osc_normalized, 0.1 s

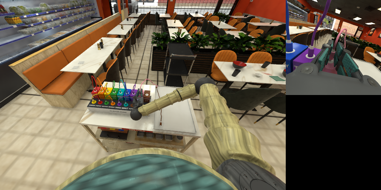R 752 -115 1076, 95 -30 2, -30 -96 0, 14. Base. Head -11 46. Camera 128 -16 1688, 68 -14 -72, -19 -98 0

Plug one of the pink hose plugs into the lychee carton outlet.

[-0.002, 0.001, -0.002, 0.000, 0.000, 0.000, 1.00, 0.000, 0.000, 0.000, 0.000, 0.000]
